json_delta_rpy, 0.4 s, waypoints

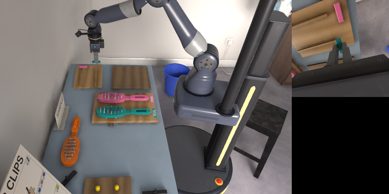R 616 -38 65, 0 0 -100, 29 -96 0, 13. Base. Camera 237 1003 717, 7 -77 -63, -99 -15 8

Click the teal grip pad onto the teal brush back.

{"arm": {"position": {"x": -99.6, "y": 98.9, "z": 9.6}, "rotation": {"roll": -0.1, "pitch": 0.0, "yaw": -0.7}, "grip": 0.00}}
